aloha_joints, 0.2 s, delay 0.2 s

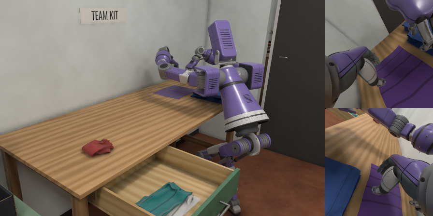R joints 123 25 -66 90 110 -84 -39, 490 23 943, 0 0 -100, -27 96 0, 52, tips 15 14 124, 21 80 125, 4 80 125, -13 81 122. L joints 125 28 -66 62 102 -82 -39, 643 92 942, 0 0 -100, -28 96 0, 52, tips 15 -13 124, 21 -80 125, 4 -80 125, -13 -81 122. Torso joints 266. Base. Camera -1337 1245 1491, 83 -44 -35, -46 -89 3
[2.186, 0.486, -1.144, 1.079, 1.774, -1.431, -0.687, 0.54, 0.015, -0.013, 0.124, 0.021, -0.080, 0.125, 0.004, -0.080, 0.125, -0.013, -0.081, 0.122, 2.144, 0.430, -1.149, 1.562, 1.928, -1.470, -0.675, 0.54, 0.015, 0.014, 0.124, 0.021, 0.080, 0.125, 0.004, 0.080, 0.125, -0.013, 0.081, 0.122, 0.266, 0.000, 0.000, 0.000]

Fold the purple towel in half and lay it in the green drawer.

[2.137, 0.473, -1.142, 0.954, 1.733, -1.373, -0.753, 0.54, 0.015, -0.013, 0.124, 0.021, -0.080, 0.125, 0.004, -0.080, 0.125, -0.013, -0.080, 0.122, 2.085, 0.353, -1.167, 1.439, 1.904, -1.483, -0.845, 0.54, 0.015, 0.014, 0.124, 0.021, 0.081, 0.125, 0.004, 0.080, 0.125, -0.013, 0.081, 0.122, 0.266, 0.000, 0.000, 0.000]
